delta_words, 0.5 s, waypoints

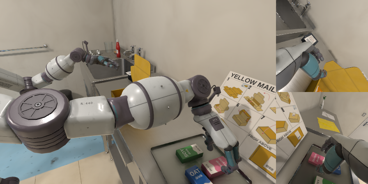R 275 451 376, 15 99 5, 31 0 -95, 62, tips 22 17 153, 30 99 155, 6 100 154. L -166 321 997, 80 25 -55, -46 -33 -82, 40, tips 21 -28 153, 30 -88 154, 5 -88 155. Base. Camera 523, -1 46 89, 100 2 0

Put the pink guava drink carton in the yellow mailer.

R down 37 away 1 tipaway 0 open 1t500501500i500500500 L away 1 tipaway 0 open 1t500500500 B500500500
